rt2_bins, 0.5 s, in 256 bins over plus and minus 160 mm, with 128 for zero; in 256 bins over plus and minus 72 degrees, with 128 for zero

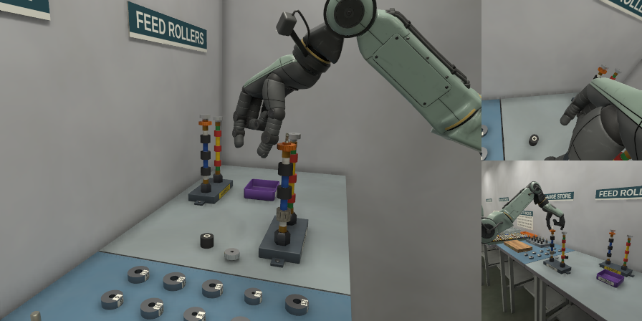R 648 -143 227, 25 10 -96, 45 -89 3, 36, tips 20 18 149, 20 94 150, 7 53 89, -13 49 80. Base. Camera 724 454 338, -9 -97 -23, -100 9 2

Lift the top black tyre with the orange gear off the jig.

0 57 117 137 139 108 106 184 128 130 128 128 125 128 128 128 128 128 127 128 128 128 128
